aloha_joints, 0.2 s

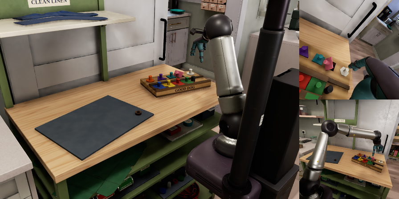R joints 17 29 -37 74 41 49 -39, 550 -365 193, 4 -2 -100, 91 -42 4, 96, tips 15 -12 123, 23 104 125, 6 106 125, -10 40 66, -22 39 59. Torso joints 600. Base. Camera -322 758 625, 67 -59 -45, -66 -75 2
[0.299, 0.507, -0.649, 1.293, 0.715, 0.852, -0.678, 1.00, 0.015, -0.012, 0.123, 0.023, 0.104, 0.125, 0.006, 0.106, 0.125, -0.010, 0.040, 0.066, -0.022, 0.039, 0.059, 0.600, 0.000, 0.000, 0.000]

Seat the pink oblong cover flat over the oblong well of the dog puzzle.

[0.265, 0.508, -0.646, 1.316, 0.708, 0.791, -0.680, 0.83, 0.015, -0.001, 0.125, 0.023, 0.093, 0.126, 0.006, 0.094, 0.125, -0.010, 0.041, 0.066, -0.021, 0.039, 0.059, 0.600, 0.000, 0.000, 0.000]
